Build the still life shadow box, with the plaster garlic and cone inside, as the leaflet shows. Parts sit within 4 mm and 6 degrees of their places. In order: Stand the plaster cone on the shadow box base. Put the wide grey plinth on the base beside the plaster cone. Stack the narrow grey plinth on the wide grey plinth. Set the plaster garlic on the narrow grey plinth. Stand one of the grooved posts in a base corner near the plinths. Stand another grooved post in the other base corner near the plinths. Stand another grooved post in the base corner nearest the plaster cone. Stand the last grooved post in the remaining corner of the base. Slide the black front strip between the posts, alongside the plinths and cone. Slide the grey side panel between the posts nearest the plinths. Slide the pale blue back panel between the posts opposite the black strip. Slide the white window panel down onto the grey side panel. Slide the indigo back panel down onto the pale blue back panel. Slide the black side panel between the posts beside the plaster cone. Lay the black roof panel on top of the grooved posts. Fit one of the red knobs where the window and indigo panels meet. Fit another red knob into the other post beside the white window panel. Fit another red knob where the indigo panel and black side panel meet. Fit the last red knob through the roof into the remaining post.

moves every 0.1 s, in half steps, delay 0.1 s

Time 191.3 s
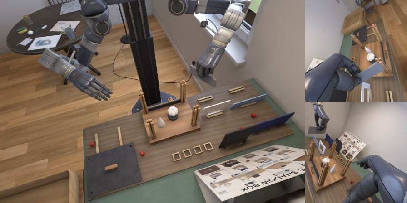C553 R427638368541591498573466440096t515488623i521606624m504606625r487607622l472604602e372660430 L539643386500600500576500565000t515460624i524445625m507445625r490457556l478458551e594618468

L453480462500534500500
L453486462500534500500
L456498465500534500500
L461508471500532500500
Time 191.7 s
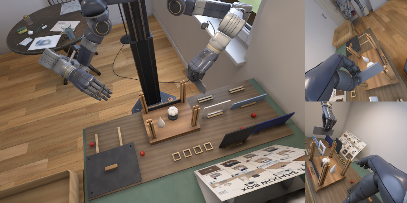C553 R427638368541591498573466440096t515488623i521606624m504606625r487607622l472604602e372660430 L529640377500600500591500542000t515460624i524445625m507445625r490457556l478458551e589614451

L476522482498524499500e479504462
L490528493498514499500
L497516501499506502500
L501504503499502502500
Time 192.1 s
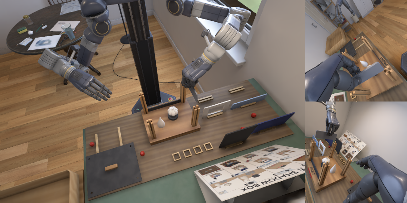C553 R427639368541591498573466440096t515488623i521606624m504606625r487607622l472604602e372660430 L524645373500600500596500528000t515460624i524445625m507445625r490457556l478458551e585615443

hold
hold
L502504501500500506500
L502512501501500511500
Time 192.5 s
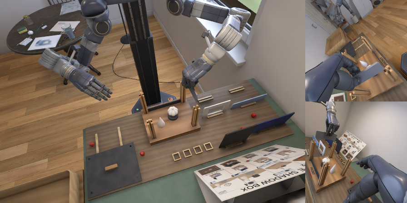C553 R427638368541591498573466440096t515488623i521606624m504606625r487607622l472604602e372660430 L525645373499600500596501527000t515460624i524445625m507445625r490457556l478458551e584616442

L504522501499500508500
L504528501
L501520503
hold
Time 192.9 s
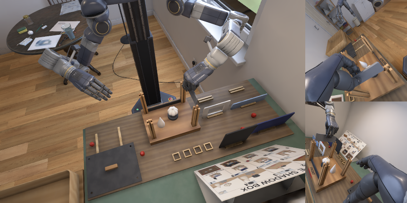C553 R427638368541591498573466440096t515488623i521606624m504606625r487607622l472604602e372660430 L525650373494600500596506527000t515460624i524445625m507445625r490457556l478458551e584621444

hold
hold
L499500504
L499504504
L499508502
